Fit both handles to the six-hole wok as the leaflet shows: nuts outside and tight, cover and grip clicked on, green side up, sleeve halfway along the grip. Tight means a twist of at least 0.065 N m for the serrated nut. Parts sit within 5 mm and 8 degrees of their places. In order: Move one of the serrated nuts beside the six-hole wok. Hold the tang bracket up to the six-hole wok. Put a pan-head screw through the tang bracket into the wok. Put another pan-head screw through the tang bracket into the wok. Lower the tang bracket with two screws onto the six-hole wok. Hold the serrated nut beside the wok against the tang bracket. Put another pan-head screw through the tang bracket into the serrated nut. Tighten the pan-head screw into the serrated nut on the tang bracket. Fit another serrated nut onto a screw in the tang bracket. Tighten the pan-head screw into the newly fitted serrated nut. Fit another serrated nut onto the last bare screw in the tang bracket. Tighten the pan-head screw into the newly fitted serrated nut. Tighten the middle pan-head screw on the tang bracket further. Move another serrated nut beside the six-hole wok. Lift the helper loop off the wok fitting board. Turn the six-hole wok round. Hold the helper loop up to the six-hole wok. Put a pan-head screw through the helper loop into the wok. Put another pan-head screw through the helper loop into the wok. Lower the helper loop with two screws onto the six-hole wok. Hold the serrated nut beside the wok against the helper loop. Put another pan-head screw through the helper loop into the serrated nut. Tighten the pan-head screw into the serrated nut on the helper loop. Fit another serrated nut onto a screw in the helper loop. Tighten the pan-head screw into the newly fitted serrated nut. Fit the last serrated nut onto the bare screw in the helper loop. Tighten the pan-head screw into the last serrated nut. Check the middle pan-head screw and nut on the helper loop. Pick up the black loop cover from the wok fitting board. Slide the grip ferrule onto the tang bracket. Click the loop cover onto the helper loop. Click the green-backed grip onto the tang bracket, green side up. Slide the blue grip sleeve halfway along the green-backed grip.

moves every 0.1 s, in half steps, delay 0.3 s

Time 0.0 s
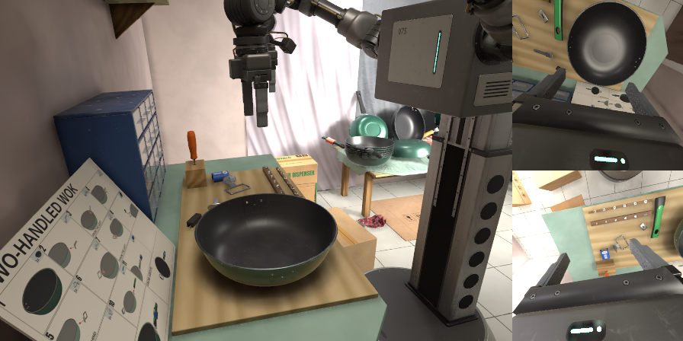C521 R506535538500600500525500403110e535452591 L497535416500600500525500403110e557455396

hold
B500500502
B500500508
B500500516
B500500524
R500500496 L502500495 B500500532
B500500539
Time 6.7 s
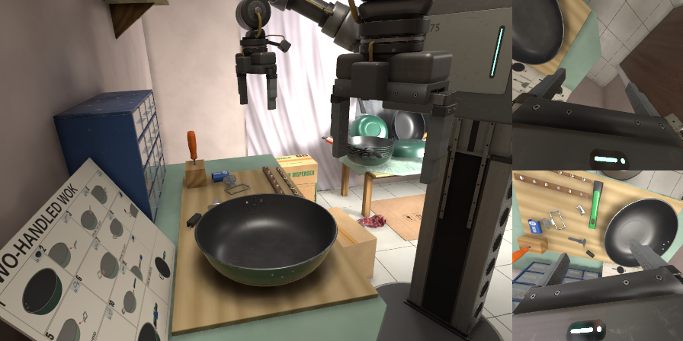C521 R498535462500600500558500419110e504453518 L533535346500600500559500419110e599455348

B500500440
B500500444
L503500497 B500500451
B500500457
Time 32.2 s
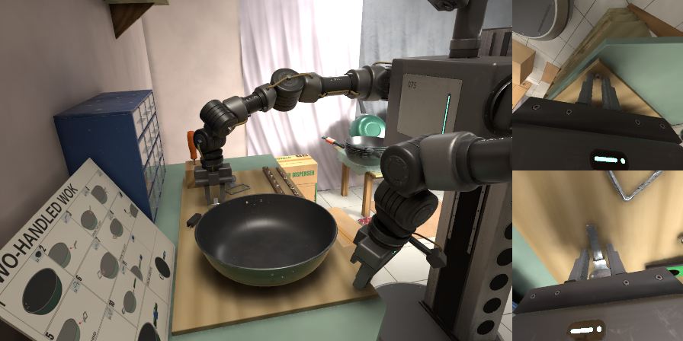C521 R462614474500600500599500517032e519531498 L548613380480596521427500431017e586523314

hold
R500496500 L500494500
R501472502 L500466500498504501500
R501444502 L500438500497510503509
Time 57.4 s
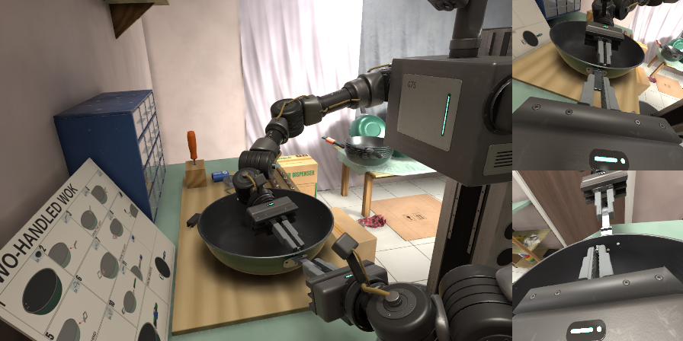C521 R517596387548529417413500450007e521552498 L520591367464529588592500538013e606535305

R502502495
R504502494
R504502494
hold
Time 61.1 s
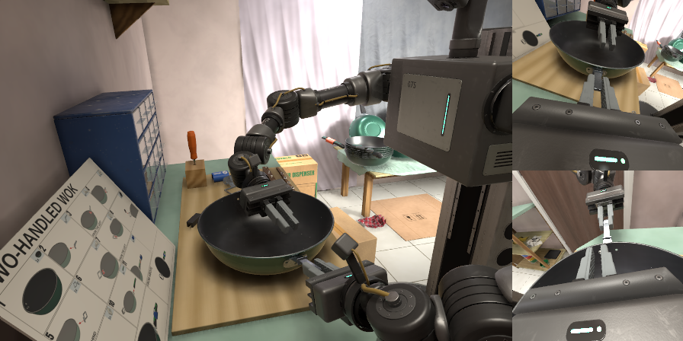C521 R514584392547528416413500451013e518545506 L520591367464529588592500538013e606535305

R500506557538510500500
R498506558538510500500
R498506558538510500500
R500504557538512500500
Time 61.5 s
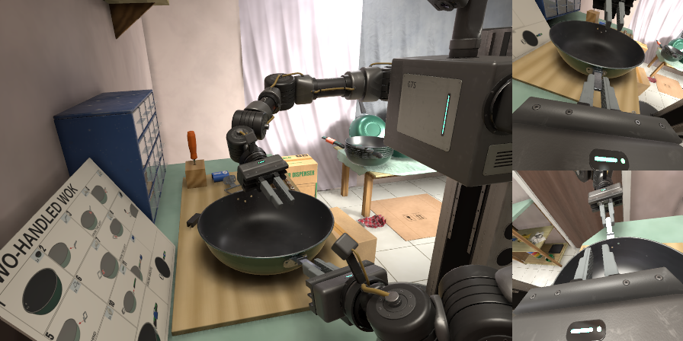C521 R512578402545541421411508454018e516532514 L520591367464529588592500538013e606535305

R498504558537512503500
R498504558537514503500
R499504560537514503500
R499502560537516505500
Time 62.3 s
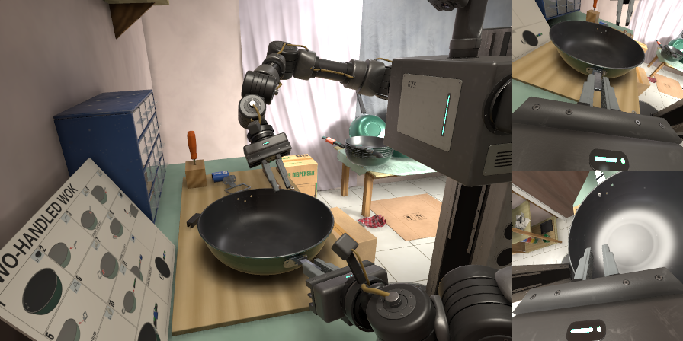C521 R512580424532575443405524479018e518508522 L520591367464529588592500538013e606535305

R497502561535520508500
R498502567533520509500
R499506573532520512500
R499508578532520512500
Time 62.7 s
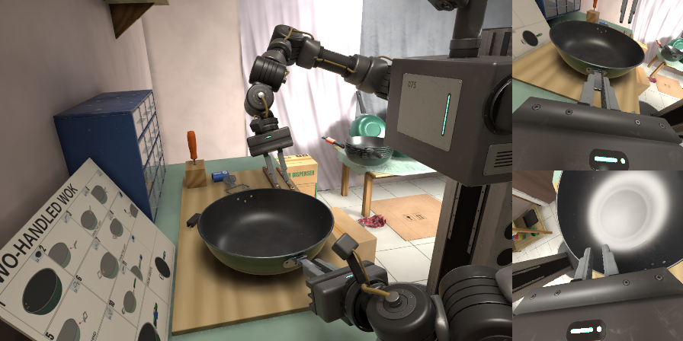C521 R512580438521590461403523498018e522498522 L520591367464529588592500538013e606535305

R499510578532520512500
R498516576530520513500
R497520574528520513500
R500524571520514510500e507488506
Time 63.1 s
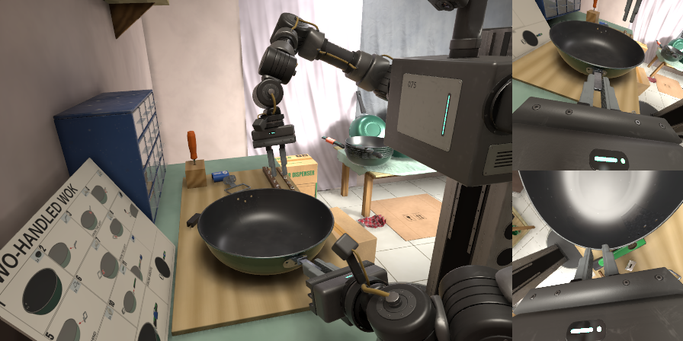C521 R511581453510597480402514517018e525490522 L520591367464529588592500538013e606535305

R501526568511506506500
R502532572
R502540576
R502550585e486540575
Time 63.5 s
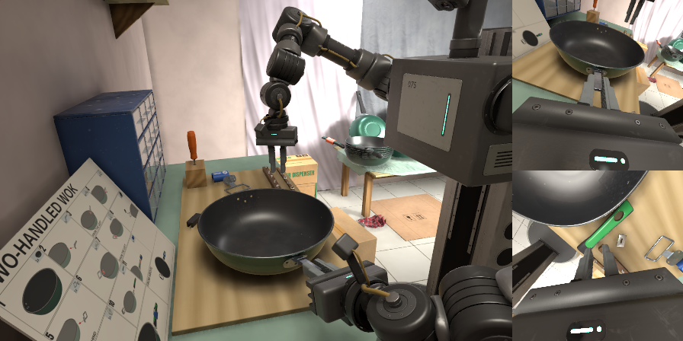C521 R511585467501600498405502531018e527487523 L520591367464529588592500538013e606535305

R501554588e485552582
R502548576e491544570
R501532555e495536551
R502516528e496524530
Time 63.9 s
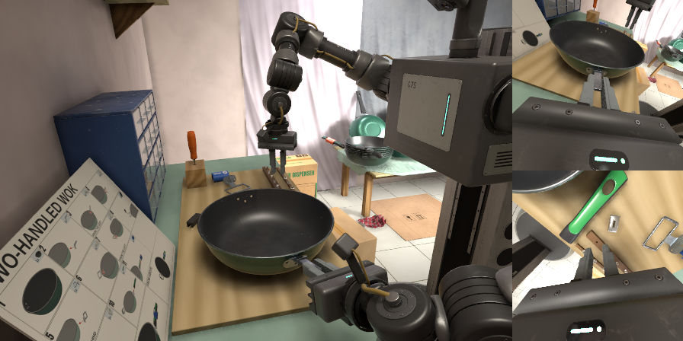C521 R512592481500600500405500532018e526491534 L520591367464529588592500538013e606535305

hold
hold
hold
hold
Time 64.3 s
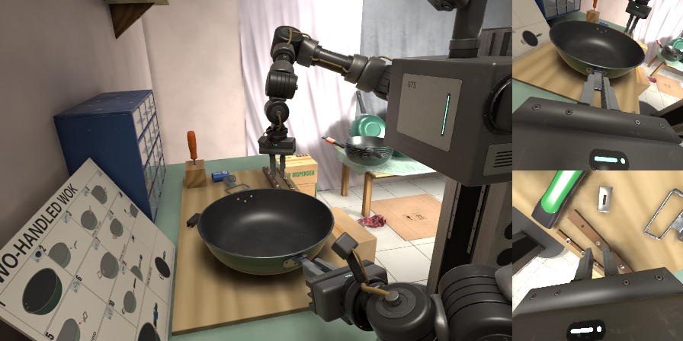C521 R512601495500600500405500532018e524499546 L520591367464529588592500538013e606535305

R500522500
R497542499
R497544499
R497526499
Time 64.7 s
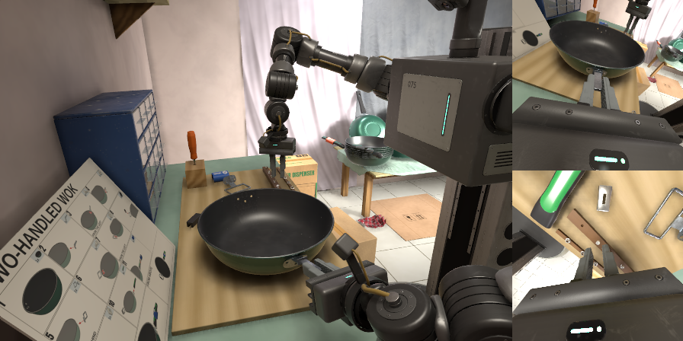C521 R512601495500600500405500532018e524499546 L520591367464529588592500538013e606535305

R500512500
R502506499
L500500500
R500502500
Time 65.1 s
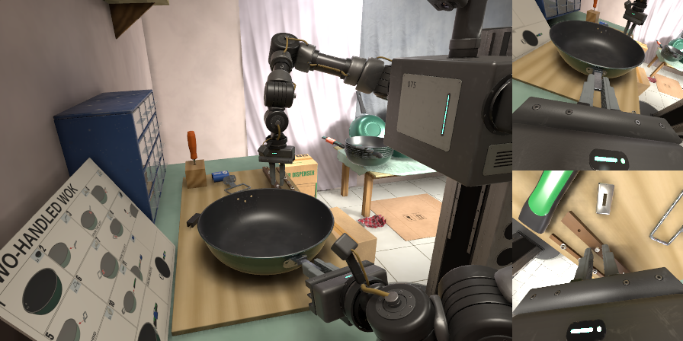C521 R512608495500600500405500532018e522504545 L520591367464529588592499538013e606535305

hold
hold
hold
R500498500500502500482
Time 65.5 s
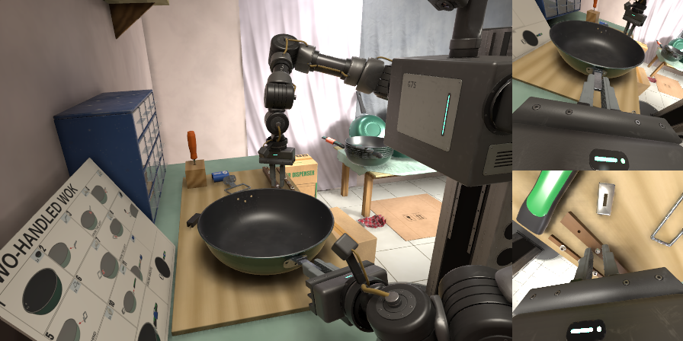C521 R512609494500600500405500532018e522505545 L520591367464529588592500538013e606535305

hold
R500500500500500500500
hold
R501484497
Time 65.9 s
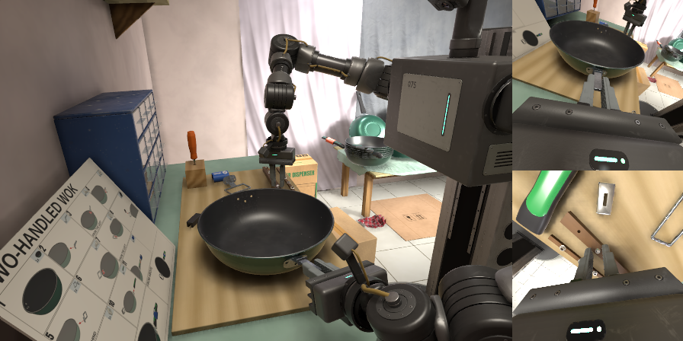C521 R512609495500600500405500532017e522505545 L520591367464529588592500538013e606535305

R499454494498500501500
R499426478494498501500
R500412456487494500500e522446505
R498414439482492499500
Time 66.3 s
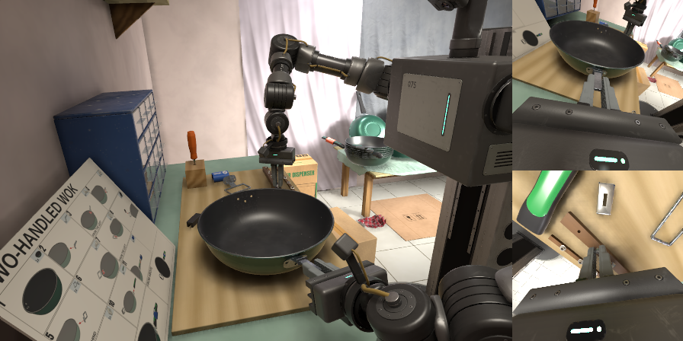C521 R512608494500600500405500532007e522504545 L520591367464529588592500538013e606535305

R497428435480492500500
R498444433478490499500
R496456425471488496500
R494466415466486494500
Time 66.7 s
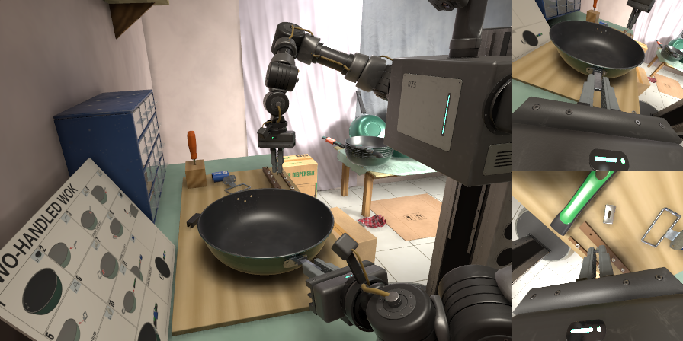C521 R511592487500600492404502529007e526494546 L520591367464529588592500538013e606535305

R494478406463484495500
R494486401463482495500e483534492
R495492403463484495500e482540489
R494494406462484498500
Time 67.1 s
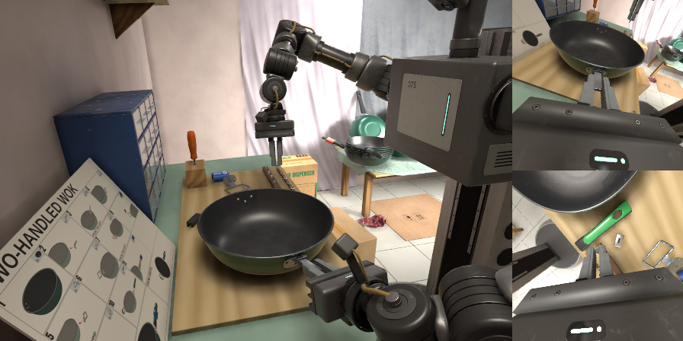C521 R510582471503596474402509520007e526494546 L520591367464529588592500538013e606535305

R494496410462486498500
R494496410460486499500
R494496410460486499500
R495496412461488501500
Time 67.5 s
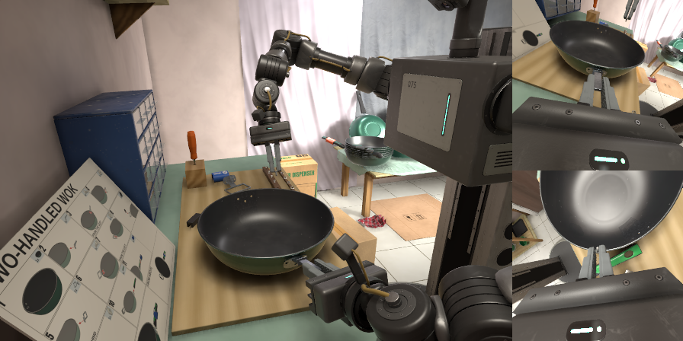C521 R509580451510586451401514505007e522502544 L520591367464529588592500538013e606535305

R494494410461488502500
R495494412460488503500
R495494412460490503500
R495496414459492501500
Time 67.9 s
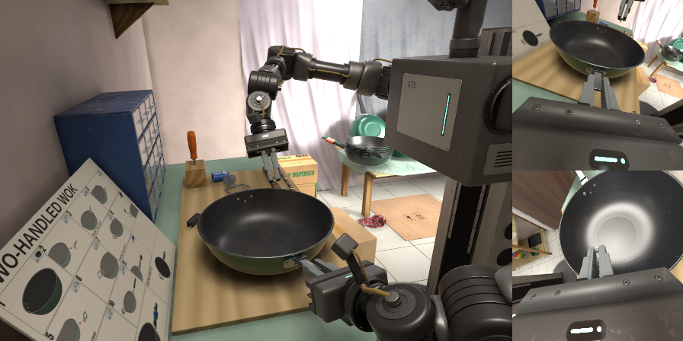C521 R507578433516570431401515491007e518514540 L520591367464529588592500538013e606535305

R495498414460492503500
R495504418462492504500e499570450
R499512426464494503500e502570446
R501526436474496501500e506566451
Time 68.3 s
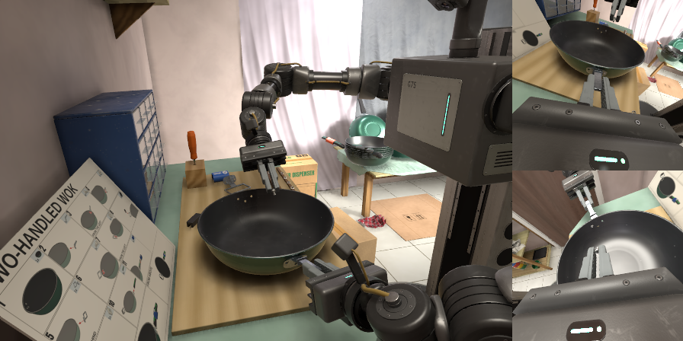C521 R506577416521550416402509481007e516528533 L520591367464529588592500538013e606535305

R505540445
R507552453496500502500
R511558457
R511558466
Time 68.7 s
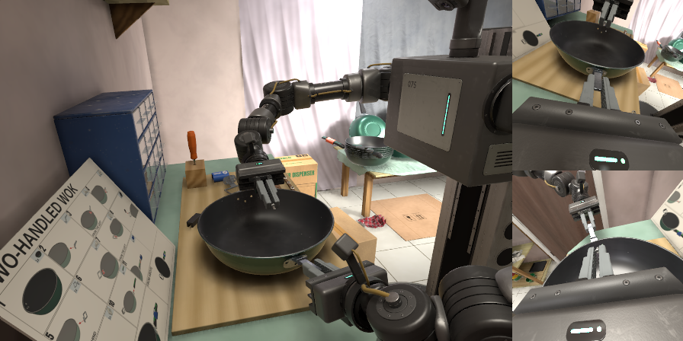C521 R505579400525530408403501475007e516542522 L520591367464529588592500538013e606535305

R507544477500502500500
R505528487
R502510495
hold
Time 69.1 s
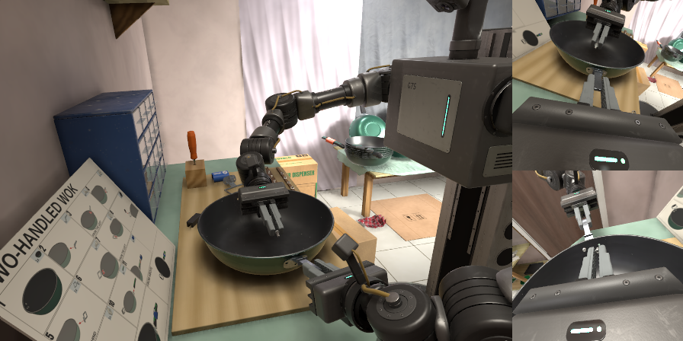C521 R507590392525528407403500474007e517550512 L520591367464529588592500538013e606536305

hold
R500500500
hold
hold
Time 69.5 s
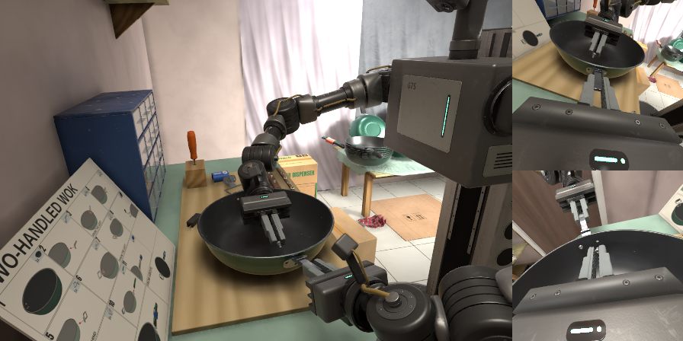C521 R507594390524528407403500475007e518553510 L520591367464529588592500538013e606536305

hold
R505504482 L500498500
R510510465 L500496500
R511510466
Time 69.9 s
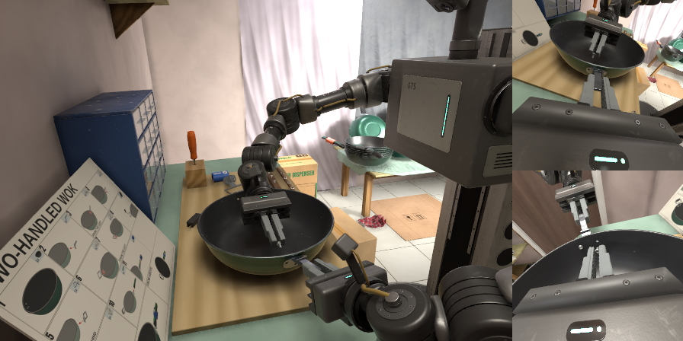C521 R507594390524528407403500475007e518553510 L520591367464529588592500538013e606536305

R506506480
R503502492
hold
R500500500
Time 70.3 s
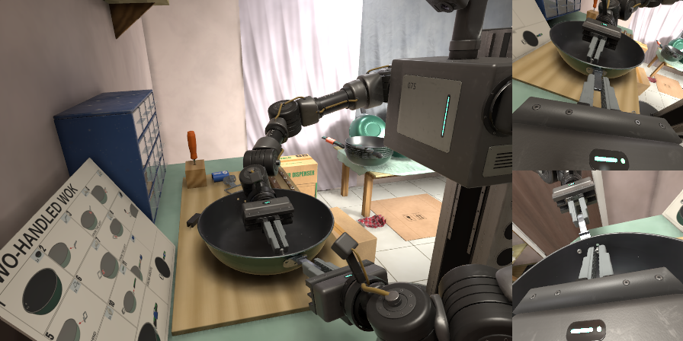C521 R509596385524528407403500475007e520554505 L520591367464529588592499538013e606535305

hold
hold
hold
R501500497
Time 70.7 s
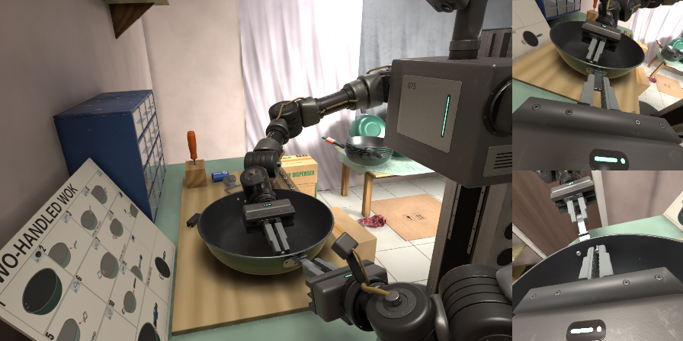C521 R509596383524528407403500475007e520555504 L520591367464529588592500538013e606535305

R502502495
R503502492
R503502492
hold
hold
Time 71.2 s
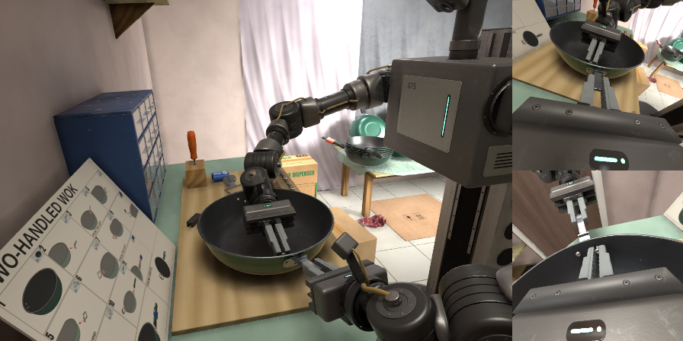C521 R509596383524528407403500475007e520555503 L520591367464529588592500538013e606535305

hold
R501500497
R502502495
R503502492
R502502495
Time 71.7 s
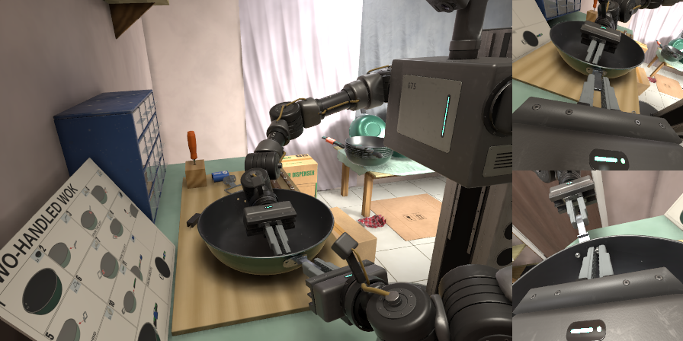C521 R509596382524528407403500475007e520555502 L520591367464529588592500538013e606535305

R501500497
hold
hold
R499500498
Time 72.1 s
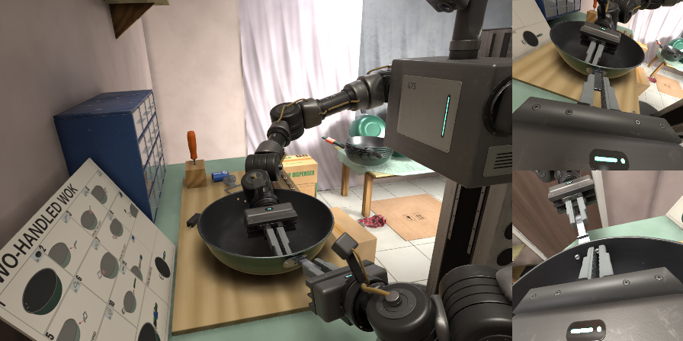C521 R510597380524528407403500475007e521556501 L520591367464529588592500538013e606535305

R501500497
hold
hold
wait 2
R502500499
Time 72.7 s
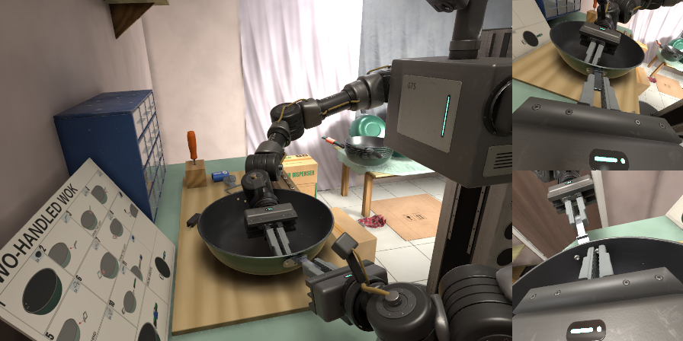C521 R510597380524528407403500475007e521556500 L520591367464529588592500538013e606535305

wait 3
L500502500
R500500500
R500500500500500500510
R500500500500500500506
hold
hold
R500498504
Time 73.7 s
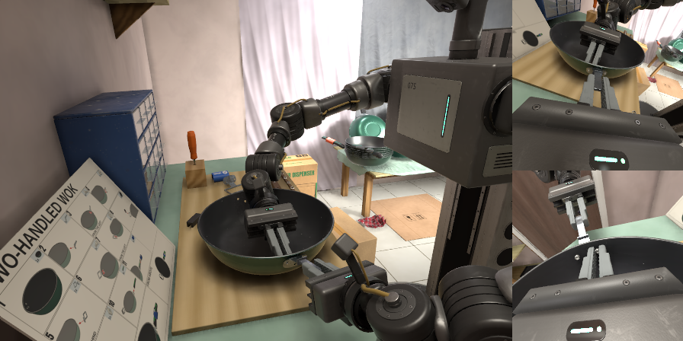C521 R510597380524528407403500475007e521556500 L520591367464529589592500538013e606536305

R495492518
R491486533505498502519
R491482533516496506500
R496478524528494509500
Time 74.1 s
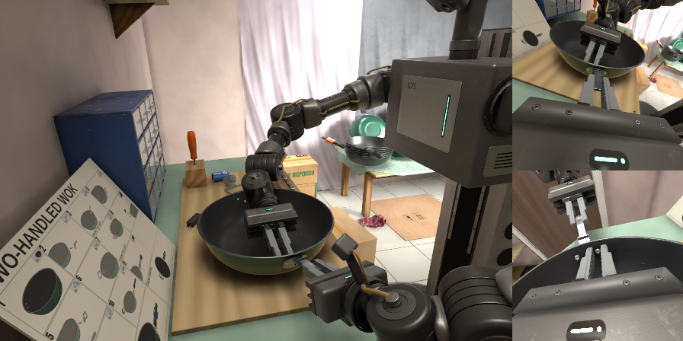C521 R510597380524528407403500475013e521556501 L520591367464529588592500538013e606536305

R500478513536492512500
R502478508539490513500
R503476505537490514500
R503474503537490514500
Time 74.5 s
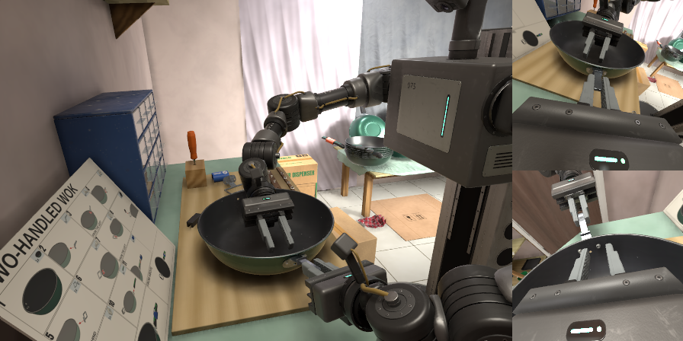C521 R508594386525538411404500473032e518547504 L520591367464529588592500538013e606536305

R509478496536490512500
R517484483534490511500
R527490463523494507500
R537494447
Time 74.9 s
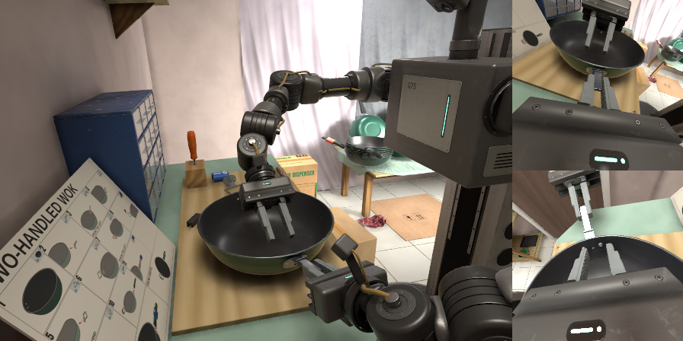C521 R509589387526562426406499466032e520528496 L520591367464529588592500538013e606536305

R537506446
R528514452
R522524461
R516530468
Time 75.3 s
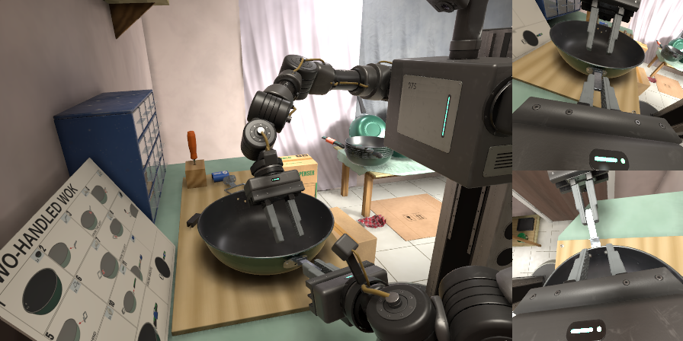C521 R514587380526574438407501462032e526520481 L520591367464529588592500538013e606536305

R510526478
R505516487
R502508495
hold
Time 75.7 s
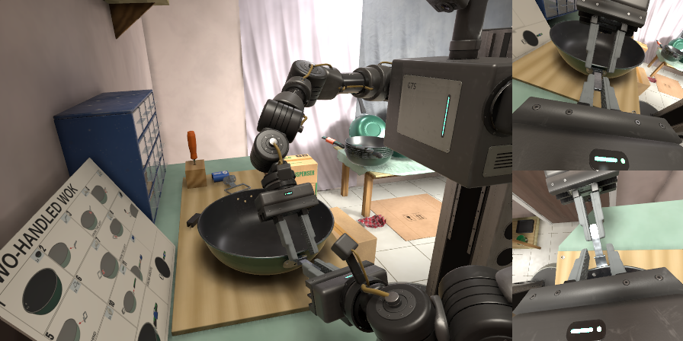C521 R518590373526574438407501462032e531524472 L520591367464529588592500538013e606536305

hold
hold
hold
hold
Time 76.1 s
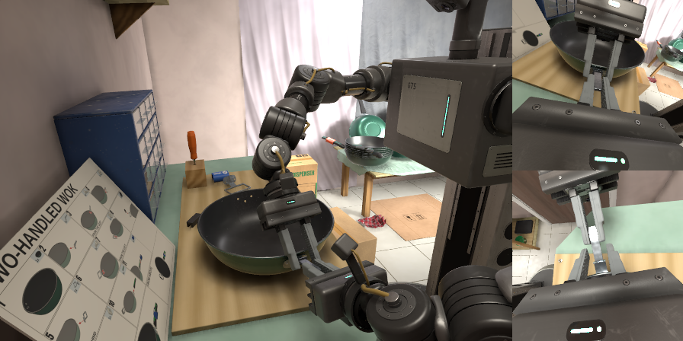C521 R519593370526574438407501462032e532526470 L520591367464529588592500538013e606536305

hold
hold
R501498502500500500468
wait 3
R500500500
hold
hold
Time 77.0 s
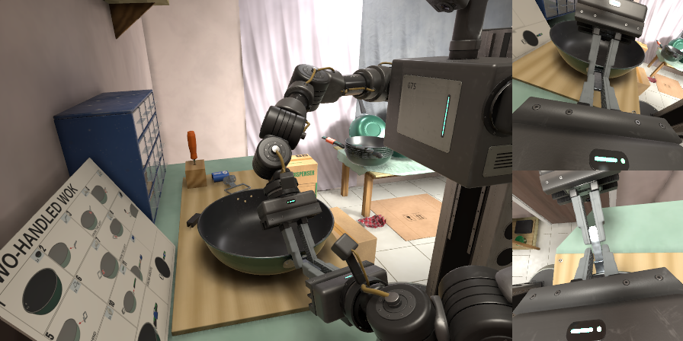C521 R519593370526574438407501462014e532526471 L520591367464529588592500538013e606536305

hold
L501498502500500500513
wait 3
L500500500
hold
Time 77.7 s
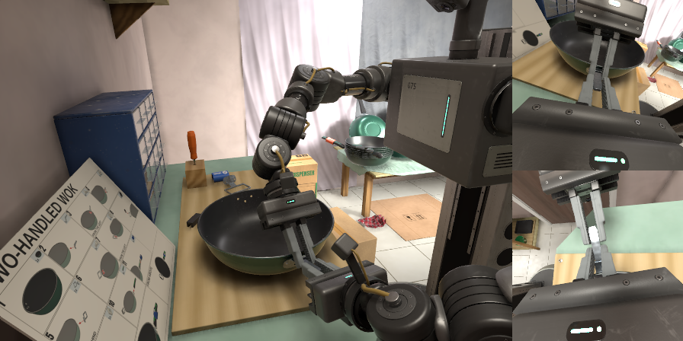C521 R519593370526574438407501462013e532526471 L520591367464529588592499538023e606536305

L505496491
L513490472
L519486456
L521484451
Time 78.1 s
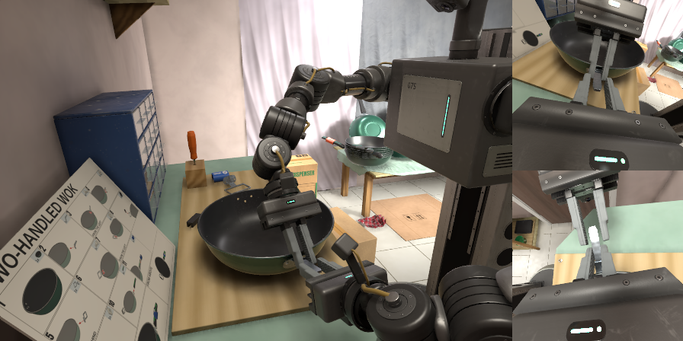C521 R519593370526574438407501462013e532526470 L520591367464529589592499538026e606536305

L518486463
L509492481
hold
hold
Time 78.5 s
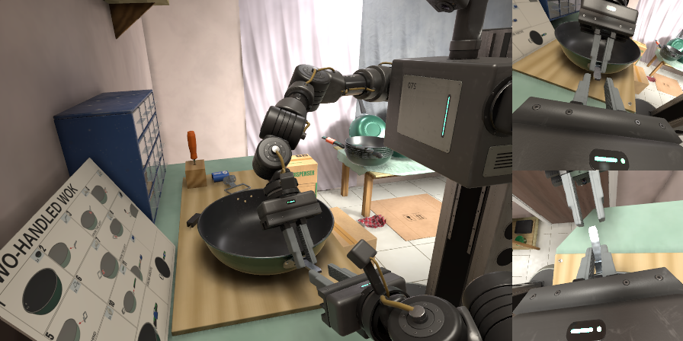C521 R519593370526574438407501462013e532526470 L524588359464529588592500538026e611534304

hold
hold
L503500501498500501494
L512502503486498502500
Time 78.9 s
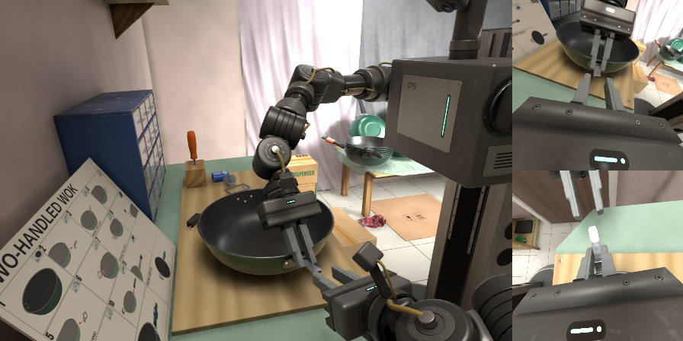C521 R519593370526574438407501462013e532526470 L524588357464529588592499538026e612534304

L526502503472498506500
L536500506462498509500e550478490
L540502506460498508500e554488493
L539504504460498505500
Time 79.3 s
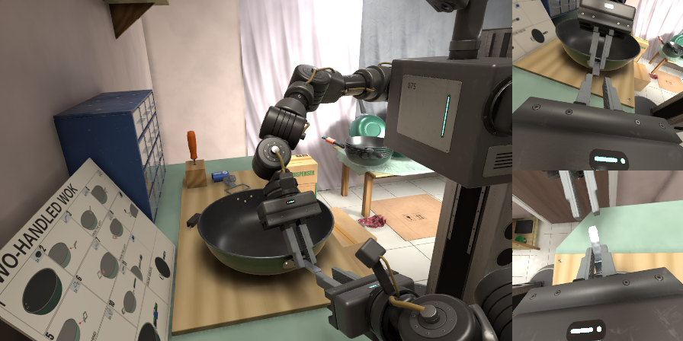C521 R519593370526574438407501462013e532526470 L525588357463532587592501539020e613533303

L537504503460500503500
L535502504460502503500
L537502503460502503500
L535504504461502502500
